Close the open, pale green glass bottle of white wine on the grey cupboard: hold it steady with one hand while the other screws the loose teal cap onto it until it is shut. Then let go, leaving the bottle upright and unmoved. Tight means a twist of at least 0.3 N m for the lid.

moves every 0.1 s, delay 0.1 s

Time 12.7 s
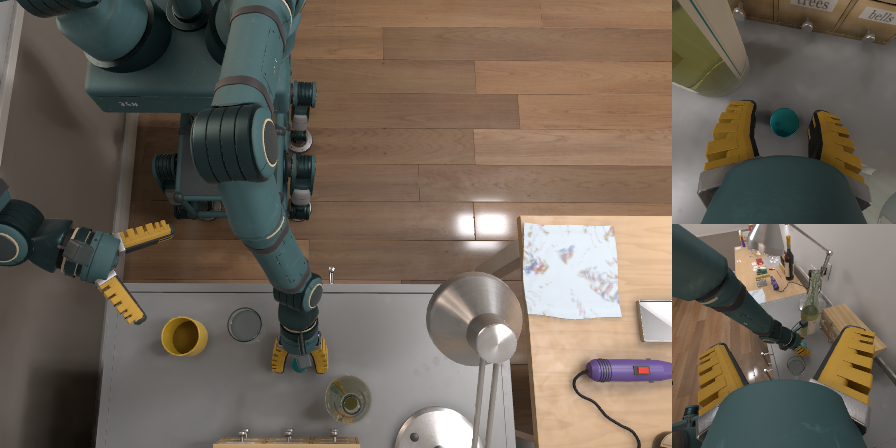C576 R441702281591535476477493403087e363634352 L486787252499577436400500502055e470674319

L501500501500499500500
L501500501500499500460
L500500500500500500460
L500500500500500500460
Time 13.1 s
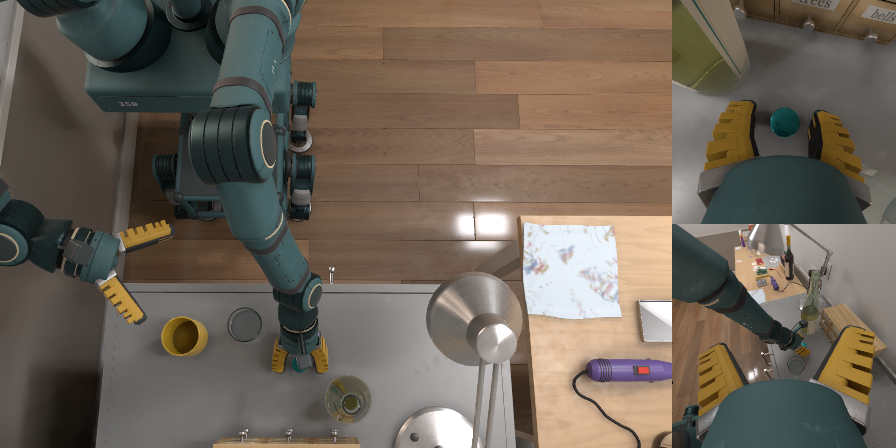C576 R441702281591535476477493403087e363634352 L486787252499577436400500501055e470675318

L500500500
L500500500500500500460
L500500500500500500471
L500499500
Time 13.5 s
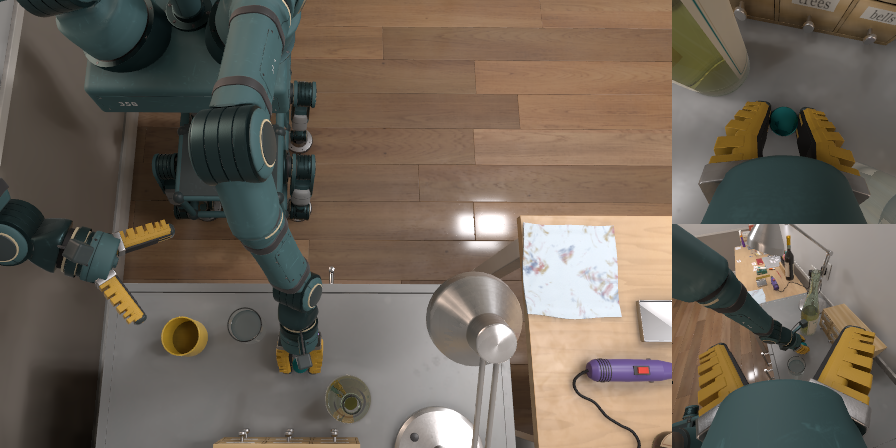C576 R441702282591535476477493403087e363634352 L486787252499577436400500501028e470674319

L500490500500499500500e494492504
L500476499500496500500e487483508
L499460499500492500500e478472515
L500450499500488500500e473467520
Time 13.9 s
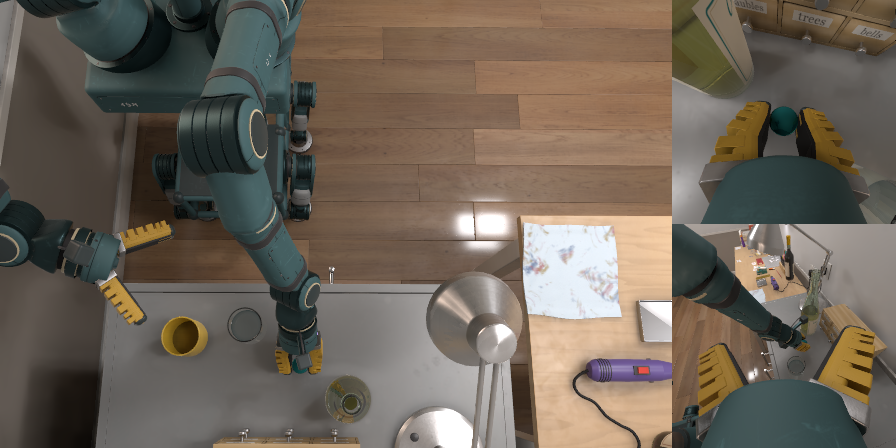C576 R441702281591535476477493403087e363635352 L486780252502577436400500497027e467671320

L501450499500484500500e471470522
L502453498500481500500e472474521
L503458498500480499500e478479519
L502458498500480499500e486479519
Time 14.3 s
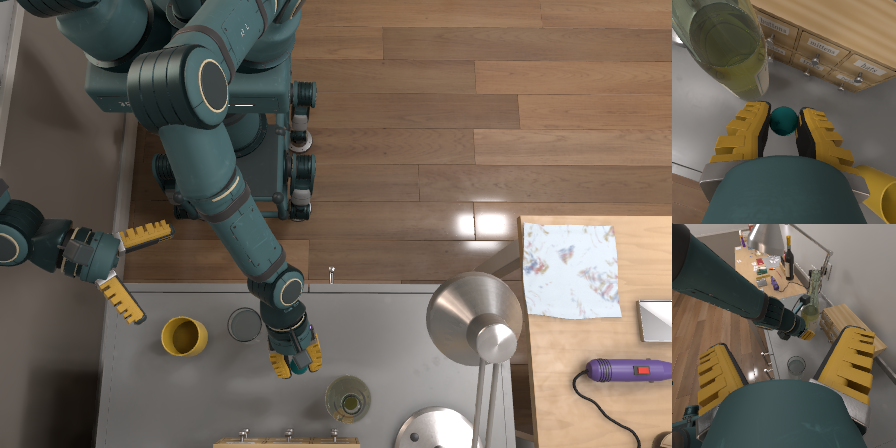C576 R441702281591535476477493403087e363634352 L487757251520577439405500469027e454655331

L502459498500481500500e494479518
L502458498500481500500e503478516
L503458498500480500500e510478514
L503458498500480500500e515481512
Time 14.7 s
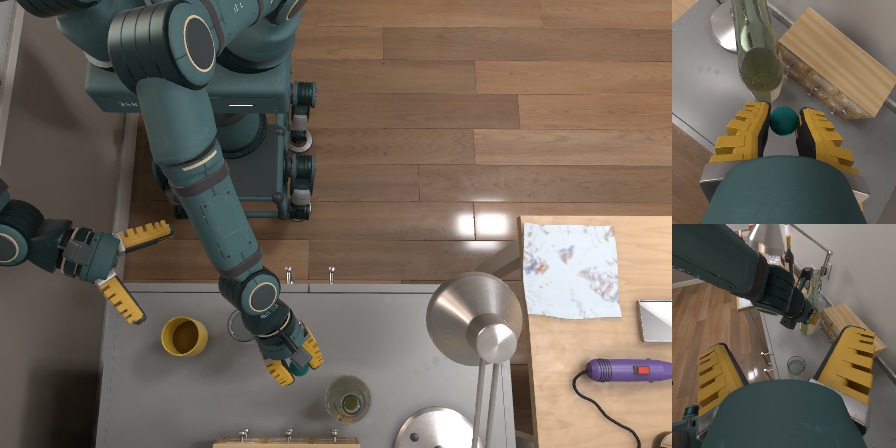C576 R441702281591535476477493403087e363634352 L488738251537577447418500443027e455646339

L503458498500481499500e515485511
R501501499 L503457498500481499500
R507506496499502499500 L503458498500481500500e511492505
R516514491499504497500 L503460497500480500500e511495501
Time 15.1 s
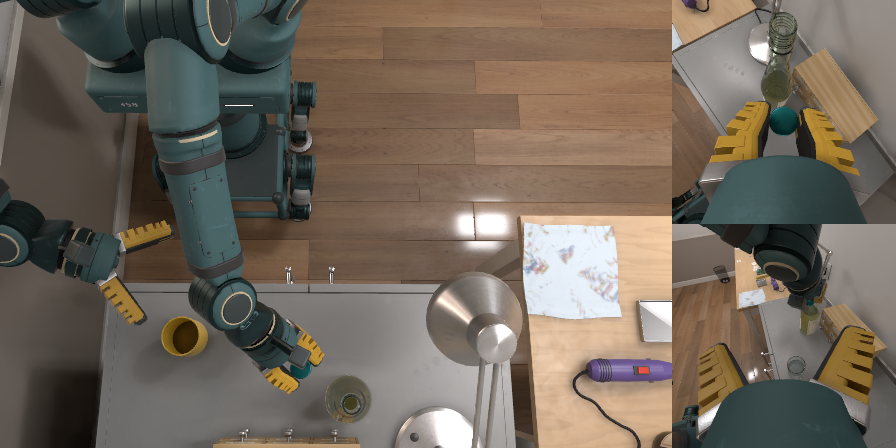C576 R442703281591534475476492403087e364635351 L489720250550576459437500422027e461640343

R526523484500505496500 L506469494501480500500e511503493
R533529479499507495500 L508478489501480500500e509512485
R535532478499508495500 L511487484500480500500e509521478
R535532478499509495500 L512493482500480499500e509529474
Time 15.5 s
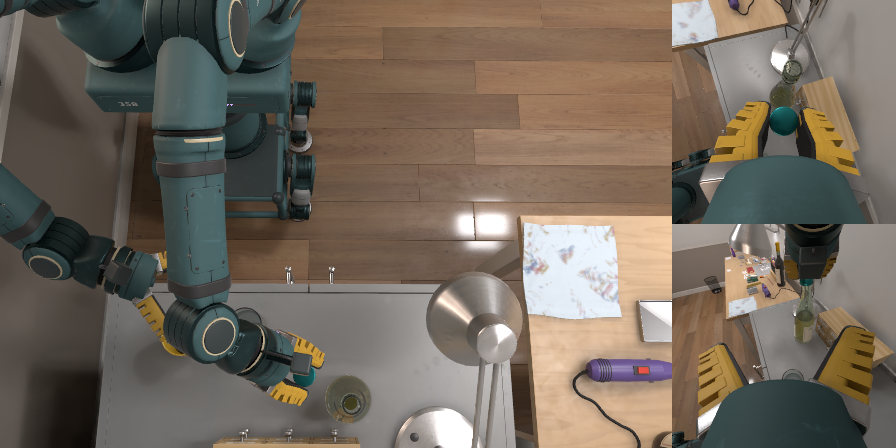C576 R455714273590528467467493406087e368646338 L492709246560577476463500407027e465644337

R536531478499509494500 L513496481500481499500e511535471
R536531478499508494500 L513496482500482500500e514538471
R536531478499508495500 L511497485500485500500e513537475
R536531479499509495500 L508498490500489500500
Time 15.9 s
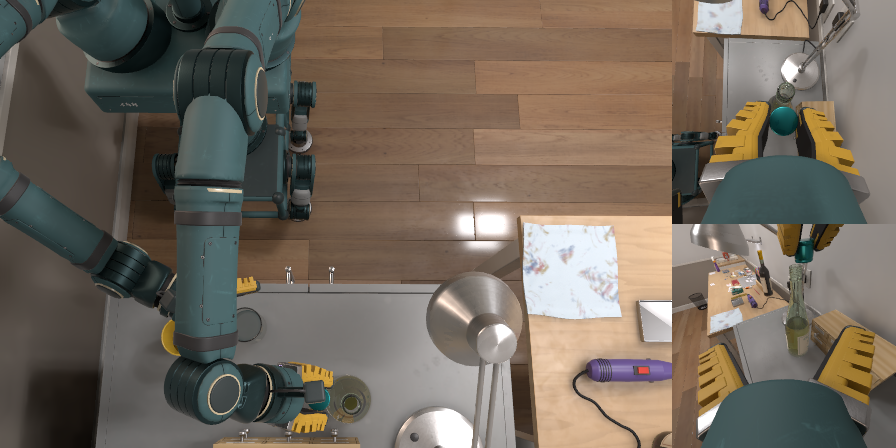C576 R470728263587520456456496410087e379662325 L497707238564577493489501401027e470660325

R535531478499509494500 L504498495500494500500
R536531477499509494500
R537528476499508495500
R537526477499508495500 L500500500
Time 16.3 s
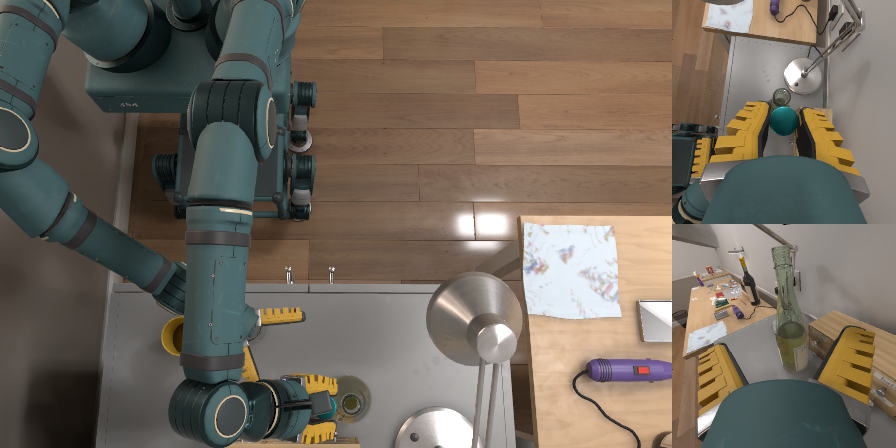C576 R486741253583513445445499416087e395679318 L498707237564577497494501400027e471665323

R531520480499507496500
R521513485499505498500
R512506492
hold
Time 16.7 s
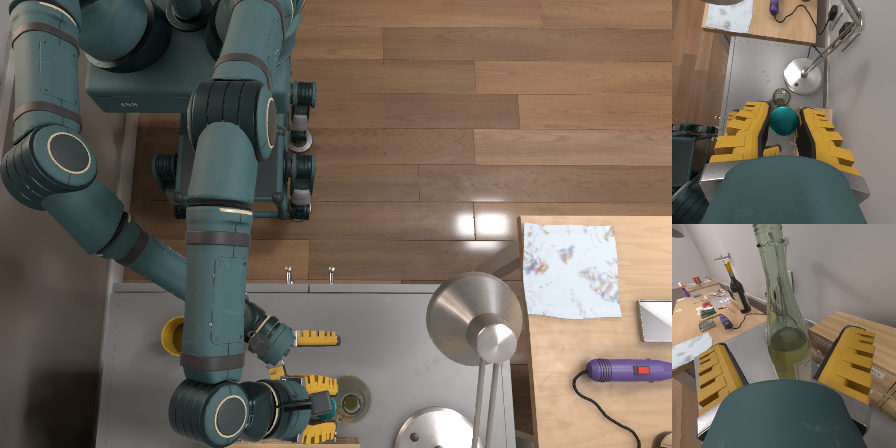C576 R495747246579509440439500420087e405690317 L498707237564577497494501400027e471665323

hold
hold
hold
R508500493
R517502486 L500500500
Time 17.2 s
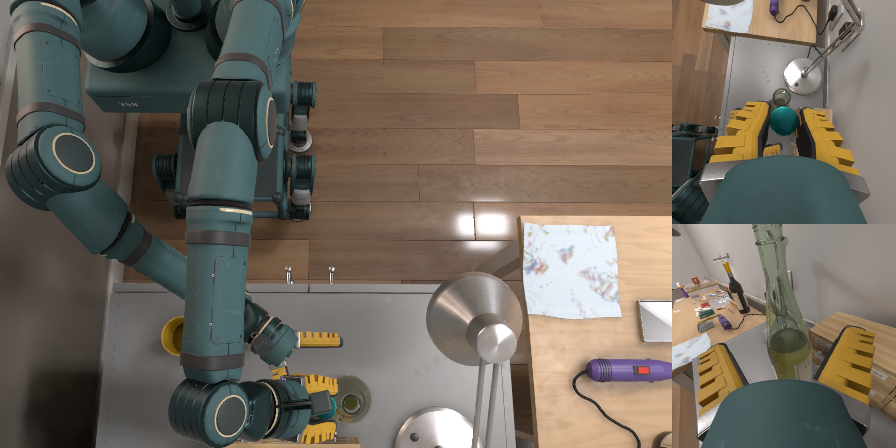C576 R496747246579509439439500421087e406690317 L498707237564577497494501400027e471665323

R525504482500500499500
R528504480
R526503481
R521502483
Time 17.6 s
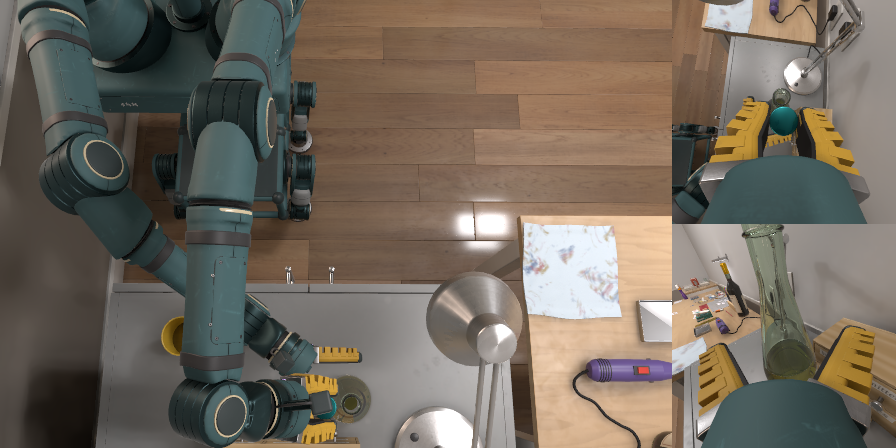C576 R505748239579508440440500420087e414699318 L498707237564577497494501400027e471665323

R516502488
R511501492
R506500495
hold
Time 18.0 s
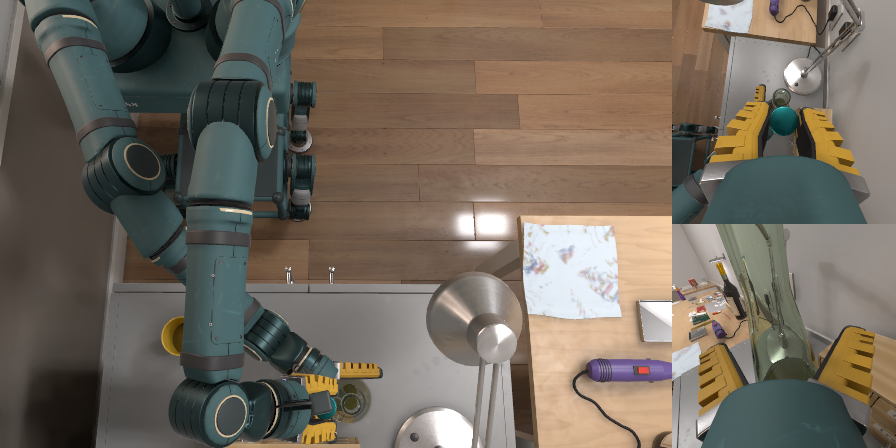C576 R512749234579508440440500420087e423710321 L498707237564577497494501400027e471665323

hold
R500500500500500500460
R500500500500500500460
R500500500500500500460
hold
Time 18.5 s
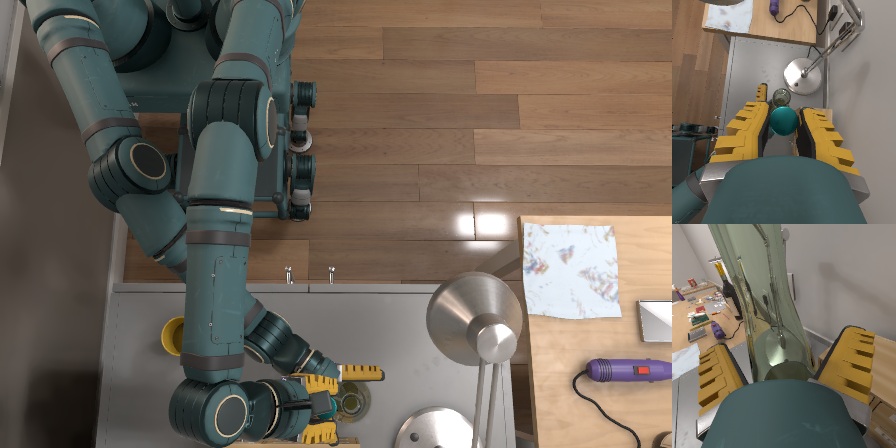C576 R513749233579508440439500420085e424711321 L498707237564577497494501400027e471665323

R500500500500500500460
R500500500500500500460
R499500500500500500490
R499500500500500500490
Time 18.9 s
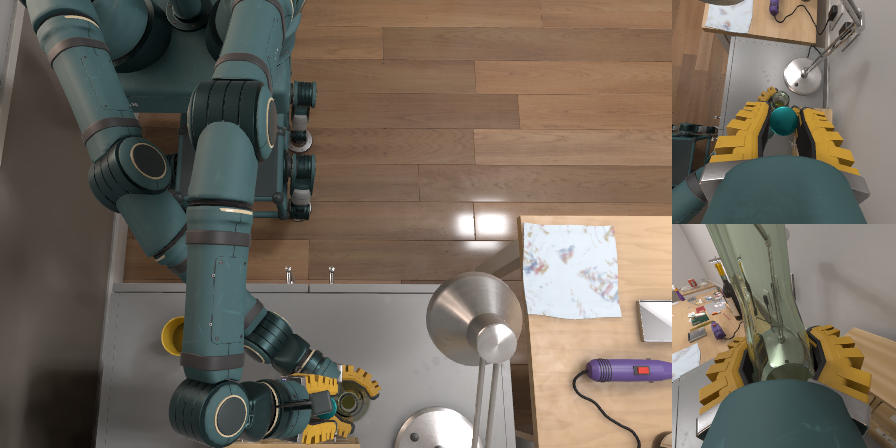C576 R513749233579508440439500420050e424711321 L498707237564577497494501400027e471665323

R499500500500500500490
R500500500500500500490
hold
hold
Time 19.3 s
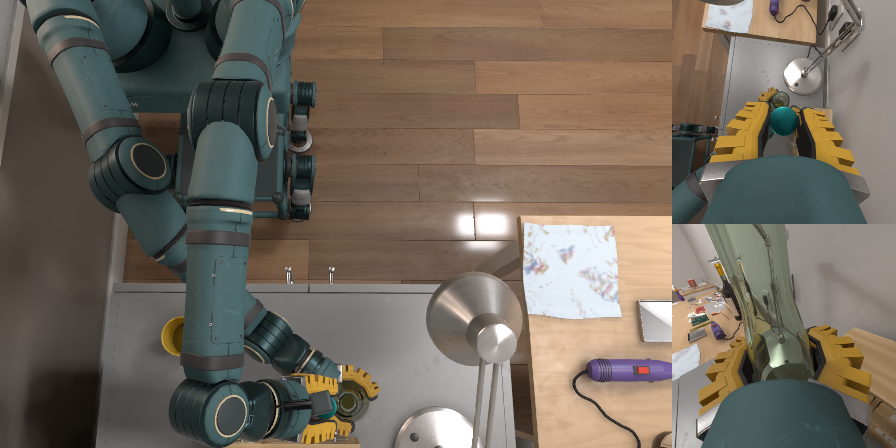C576 R513749233579508439439501421048e424711321 L498707237564577497494501400027e471665323

hold
hold
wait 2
L504501501
L509502501
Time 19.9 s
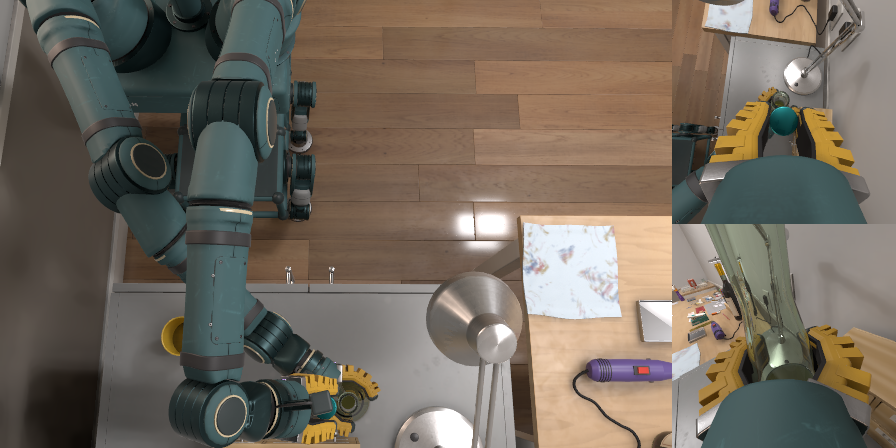C576 R513749233579508439439501421048e424711321 L498707237564577497494501400027e471664323

L514502502
L515503502
L512502502
L508503501
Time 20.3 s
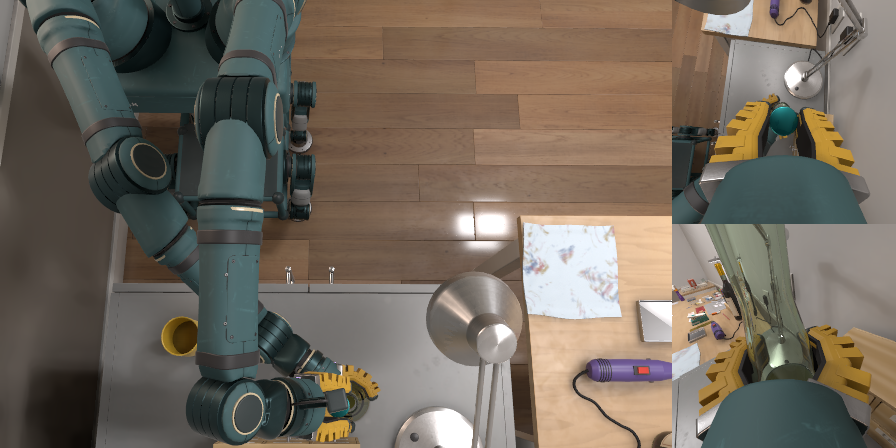C576 R513749233579508439439500421048e424711321 L503708237564577497494501400027e473663323

L506506500
L504510499
L503511499
L502510499
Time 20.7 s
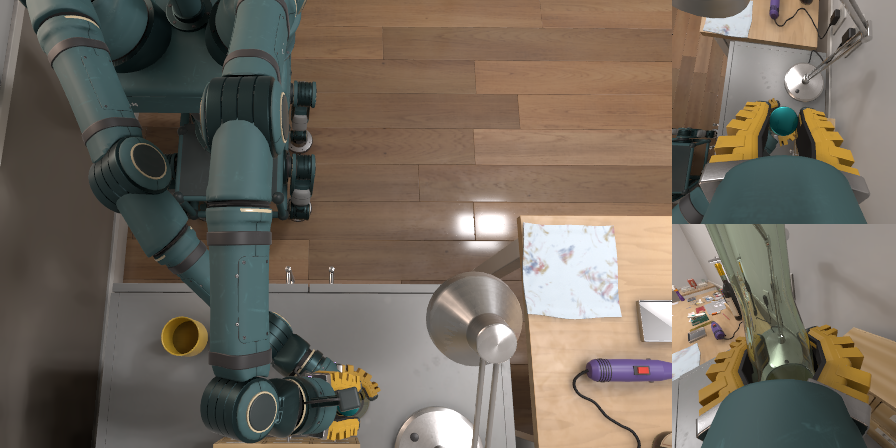C576 R513749233579508440439501421048e424711321 L506711237564577497494501400027e475664323

L500508500
L499505500
L499505500500500500500
R500501500
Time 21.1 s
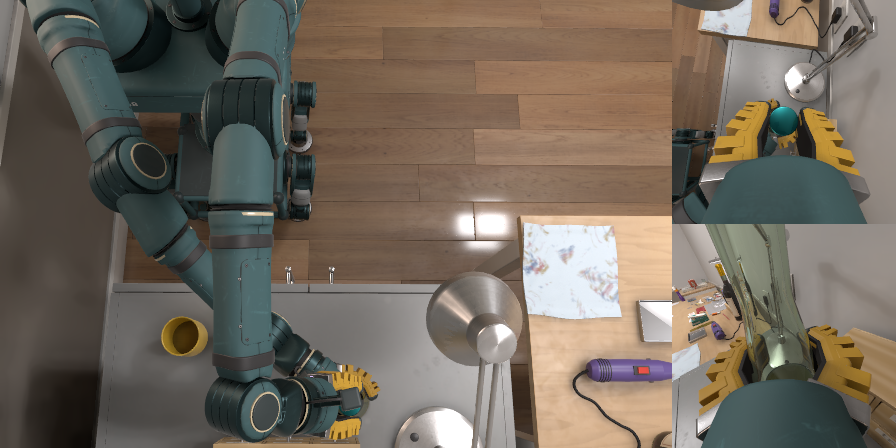C576 R513749233579508440439500421048e424711321 L507713237564577496494500400027e475664323

hold
hold
L499504500
L499503500
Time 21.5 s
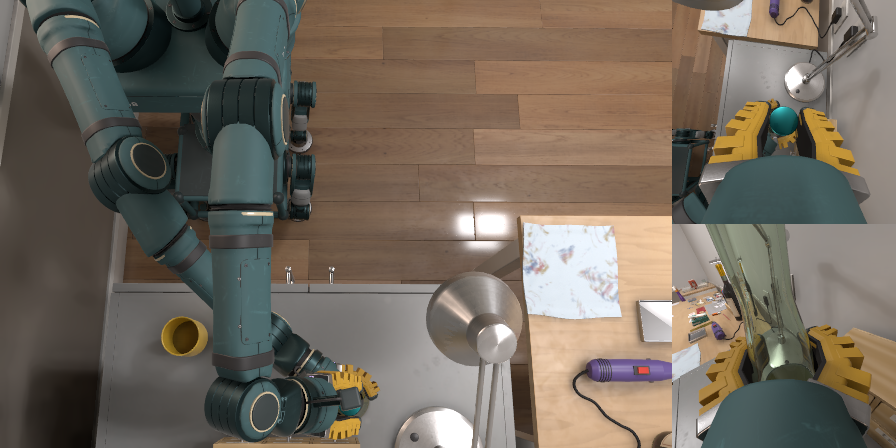C576 R513749233579508440439500420048e424711321 L507713237564576497494500400027e475664323

hold
L498503500
hold
hold
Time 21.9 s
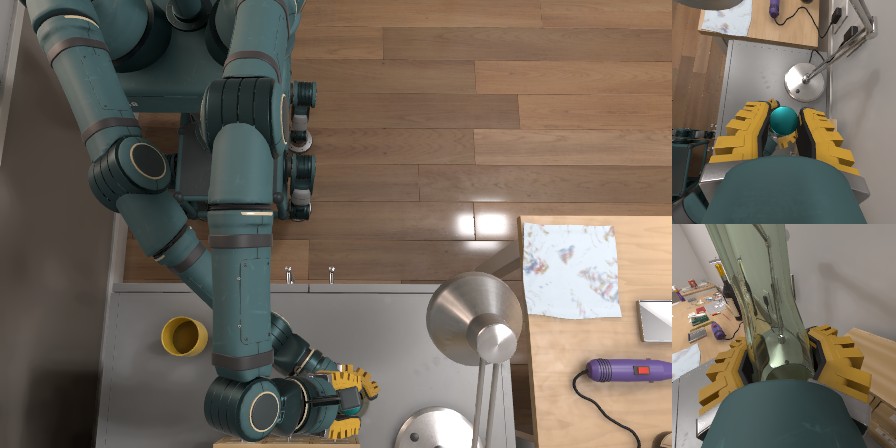C576 R513749233579508440439500421048e424711321 L506713238564577497494500400027e475664323

hold
L500501500
hold
L501501499
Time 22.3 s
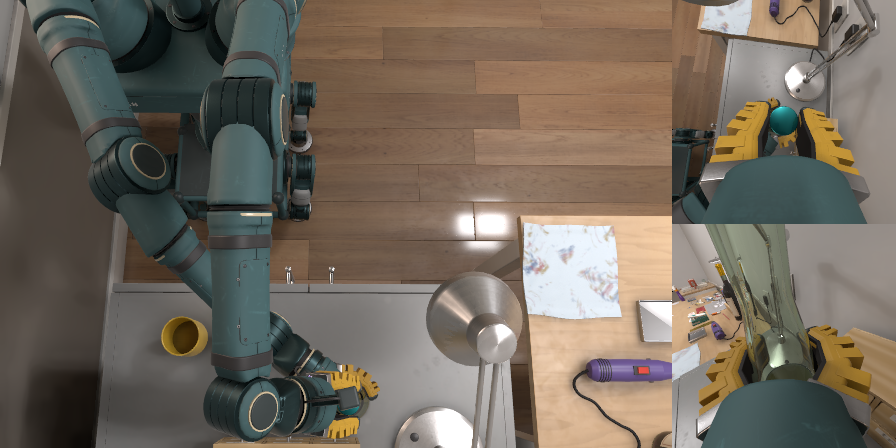C576 R513749233579508440439500421048e424711321 L506714237564576497494501400027e475664323

hold
hold
hold
L500505500
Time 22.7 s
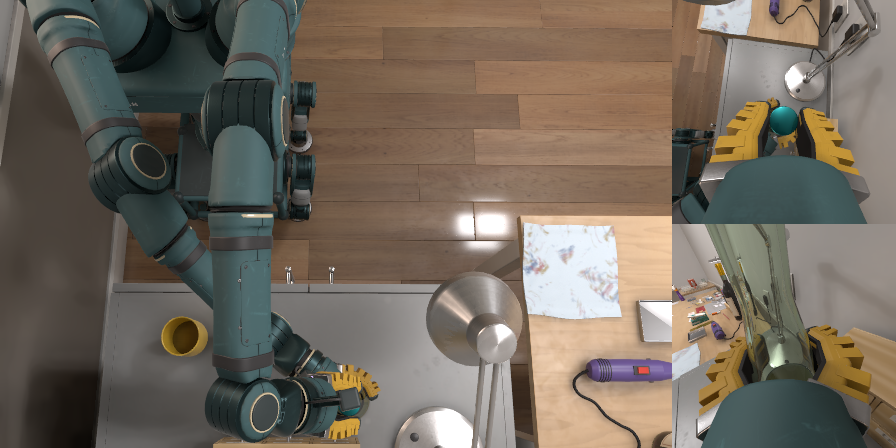C576 R513749233579508440439500421048e424711321 L507714237564577497494501400027e475664323

L500509500
L500509500
L500507500500501500500
L500504500500506500500
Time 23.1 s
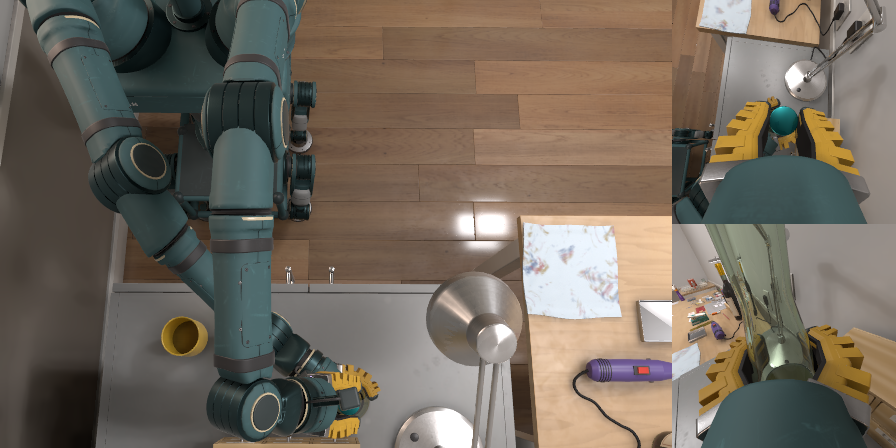C576 R513749233579508440439500421048e424711321 L507717237564576497494501400027e475665322

L500503500500513500500
L500503500500521500500
L500503500500528500500
L500503500501530500500e509471520
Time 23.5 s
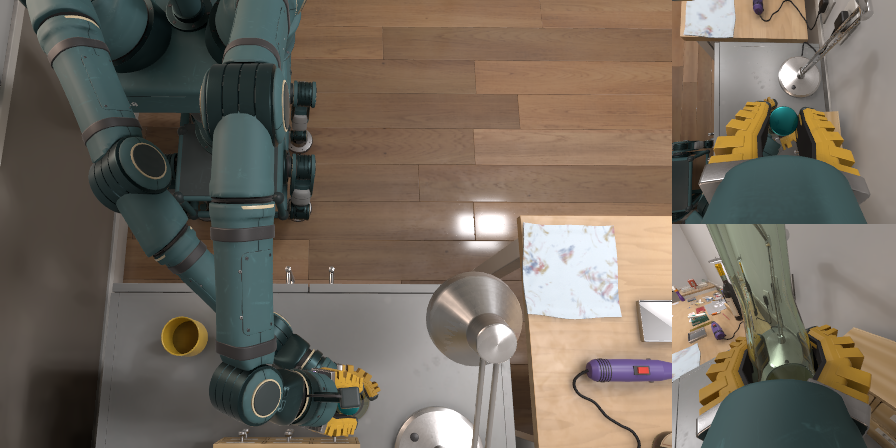C576 R513749233579508439439501421049e424711321 L507717237563576485476500403027e476657326

L500503500501531500500
L500503500500531500500
L500502501500531500500
L500502500501531500500
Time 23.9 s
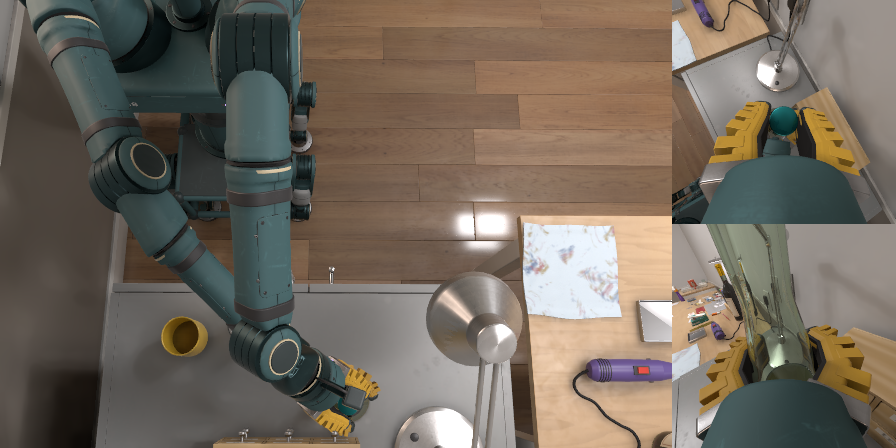C576 R513749233579508439439501421049e424711321 L507717238551576459437500422027e481646335

R499500500500500500500 L500502500501531500500
L500503500500531500500
L500503500500531500500
L500503500501531500500
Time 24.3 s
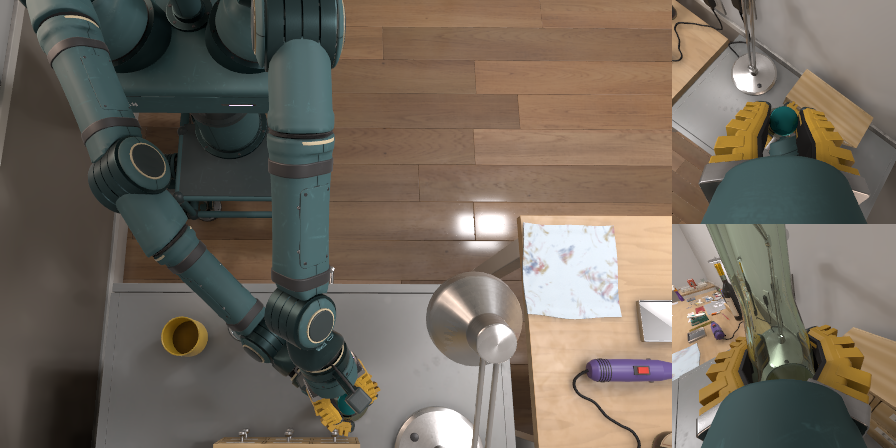C576 R513749233579508439439500421048e424711321 L507717238525576440407501463027e498641342

L501503499501530500500
L501503500500530500500
L501503500500531500500
L501503499500529500500
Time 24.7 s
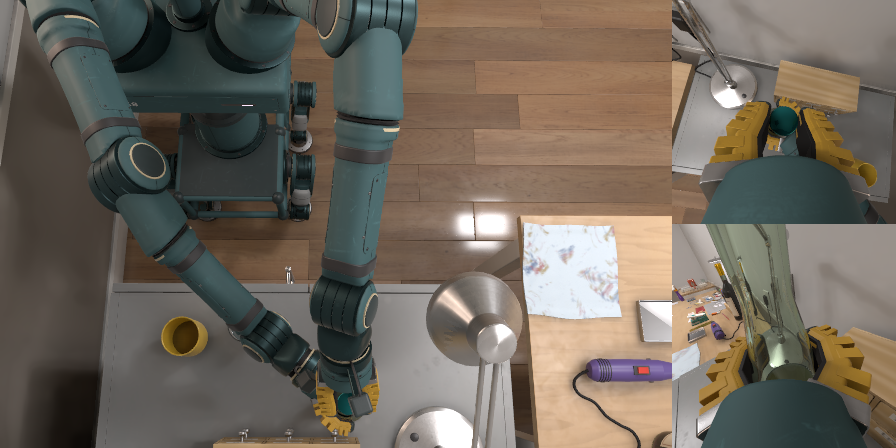C576 R513749233579508439439500421048e424711321 L507718238501577436400501500027e514645346

L501502499500525500500
L500502499500520501500
L500502499500514501500e521523500
L500501500499508500500
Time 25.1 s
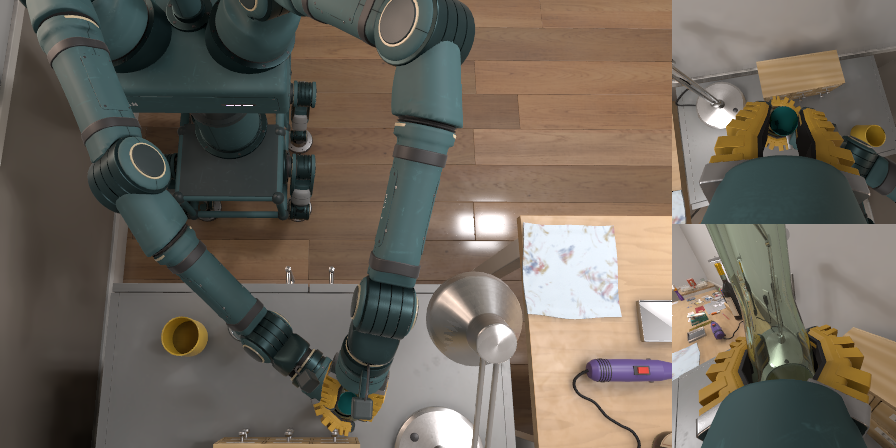C576 R513749233579508439439500421048e424710321 L507718238478577440407501536027e530656347

hold
L500501500500501500500
hold
hold
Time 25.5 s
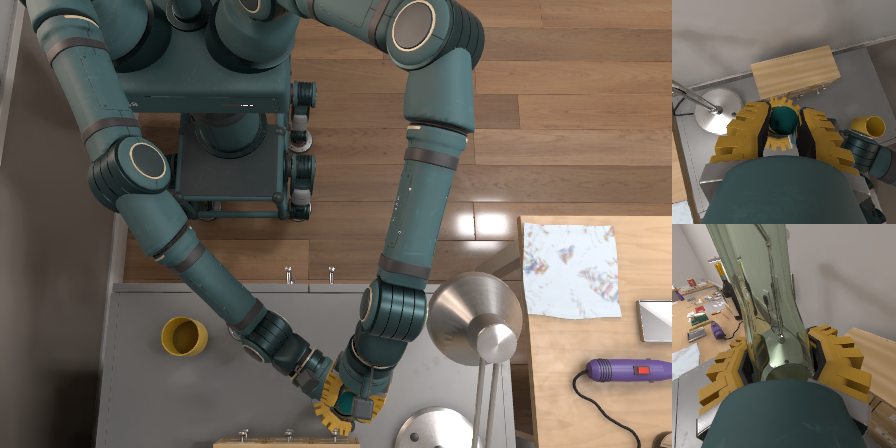C576 R513749233579508439439500421048e424710321 L507718238473576441410501543027e533659348

L500501500500500500524
hold
hold
hold
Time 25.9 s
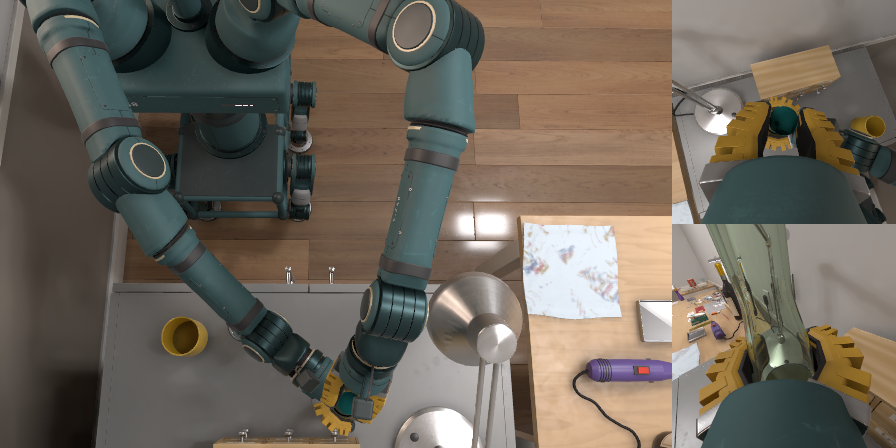C576 R513749233579508439439500421048e424710321 L507718238473576441410501543027e533659348

hold
hold
L500500500500499500500
L500501499500492500500
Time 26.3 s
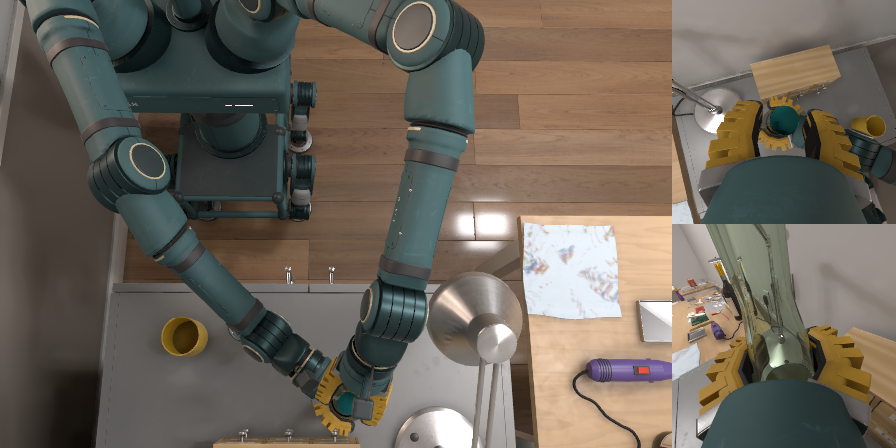C576 R513749233579508439439500421048e424710321 L507718238473576441410501543045e533659347

L499501499500484500500
L498500500500477500500
L499500501500472500500
L500500500500469500500
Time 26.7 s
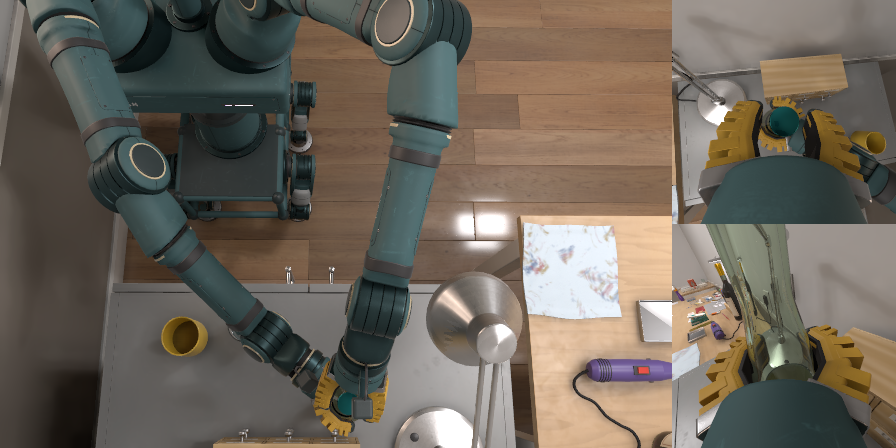C576 R513749233579508439439500421048e424711321 L507719238489577437402501518045e521649346

L500500500500467500500
L500499500500467500500
L500500500500464500500
L500500499500462500500
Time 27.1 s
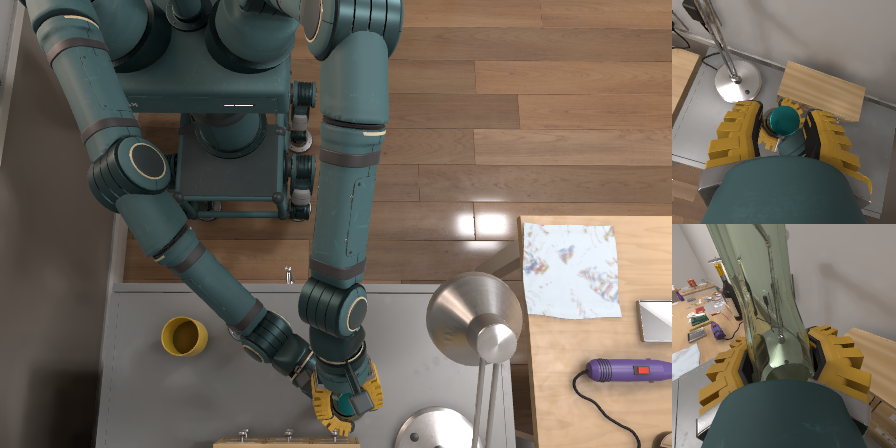C576 R513749233579508439439500421048e424711321 L507719238519577439404500470045e499642342

L499500499500461499500
L500501499500462499500
R500501500 L500502499500462500500
L500502499501461500500
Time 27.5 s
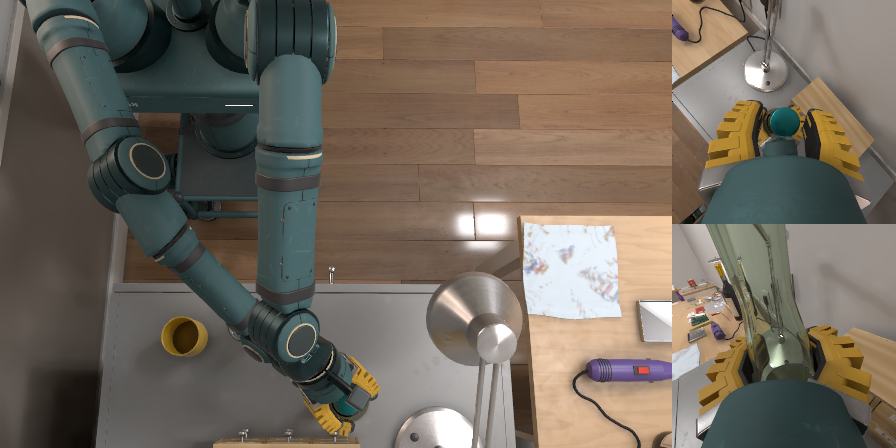C576 R513749233579508439439500421048e424710321 L507718238546576454430500429045e488645336

L500501499501461500500
L499502500500465500500
L500502500500473500500
L500501500500483500460
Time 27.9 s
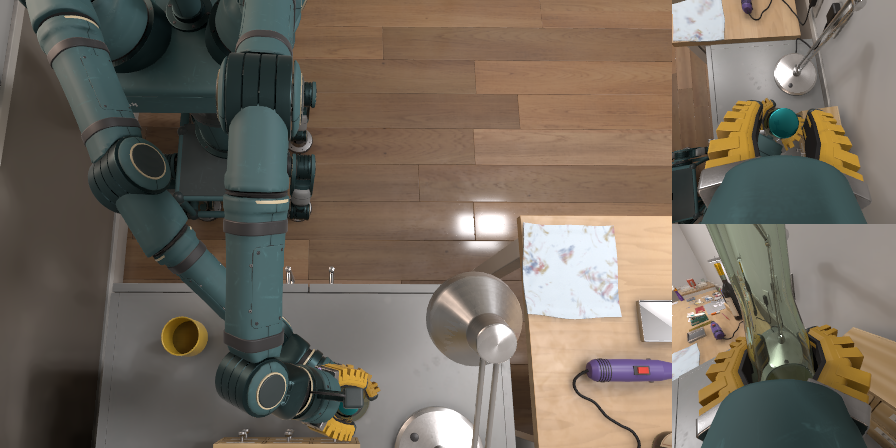C576 R513749233579508439439500421048e424710321 L507719237563577486478500402045e480659326

L500501500500491500460
L500501501501497500460
L501500500
hold
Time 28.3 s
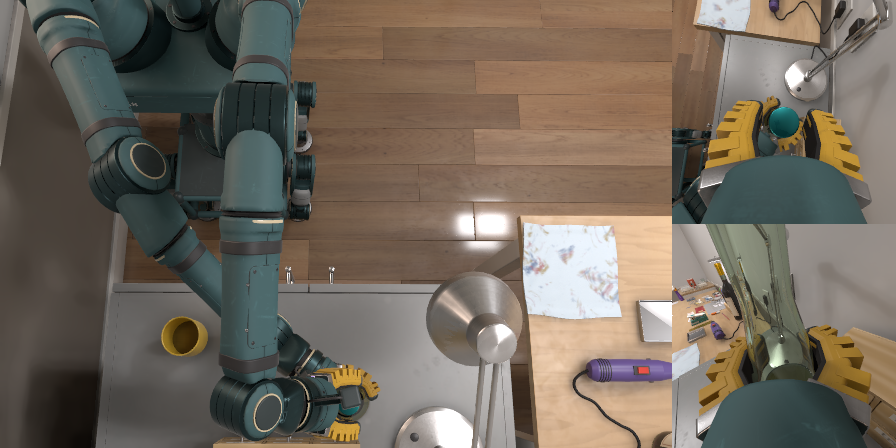C576 R513749233579508439439500421048e424711321 L507719237564577497494501400038e478666322

L500500500500500500490
L500501500500503499490
L501502500500509499490
L501501500500516500490
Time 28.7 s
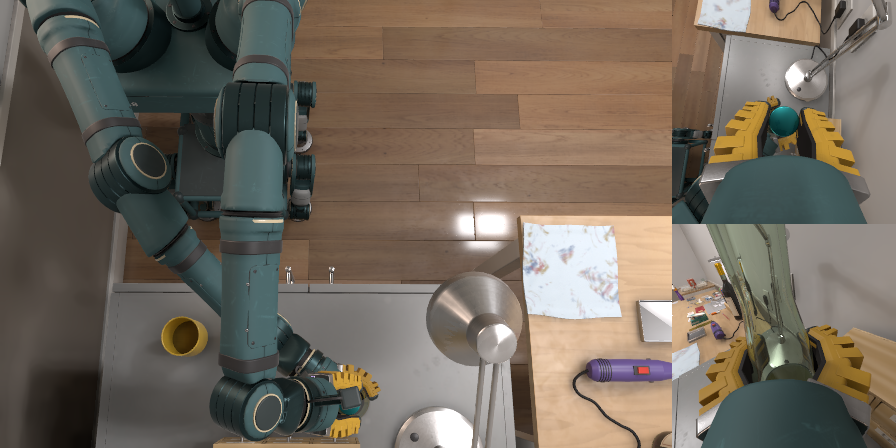C576 R513749233579508439439500421048e424711321 L507719237564576496493500400029e478665322

L500501500500523500490e505471517
L500501500500528500490
L500501500500530500490
L500501500501531500490
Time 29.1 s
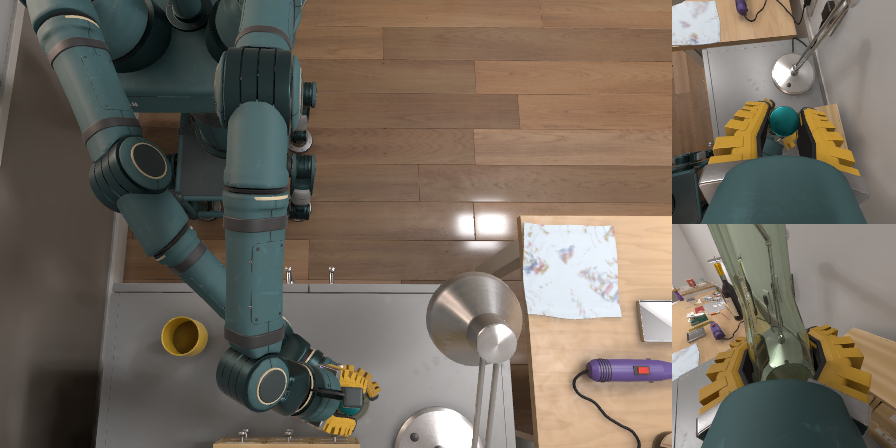C576 R513749233579508439439500421049e424711321 L507719237559576473458500409029e482651331

L500501500501531500490
L500501499500530500490
L500501499500530500490
L500501499500531500490
